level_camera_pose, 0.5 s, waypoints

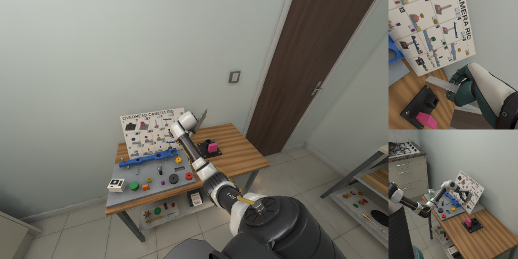R 0 502 643, 43 85 30, -49 -6 87, 20, tips 16 28 124, 21 64 125, 4 61 125, -13 59 122, -27 58 109. Base. Head -41 36. Camera 710, 1 61 79, 100 -2 0
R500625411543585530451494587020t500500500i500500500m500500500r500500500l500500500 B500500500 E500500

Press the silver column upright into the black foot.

R523632422566564540449499586005t499526491i500486495m500494498r501497499
